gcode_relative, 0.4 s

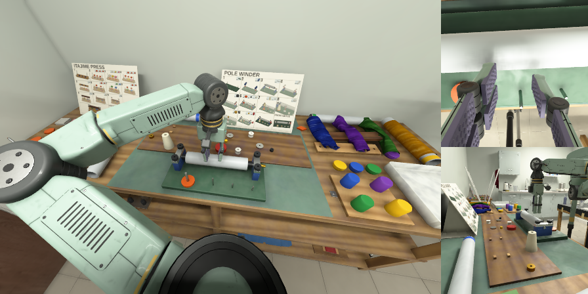R 600 40 123, 0 1 -100, -17 -99 0, 38. Base. Head 2 45. Camera 237 3 531, 71 2 -71, 3 -100 0

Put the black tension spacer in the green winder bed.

G91 G1 X43.0 Y-81.3 Z5.5 A0.1 B-0.2 C-2.5 S37.6
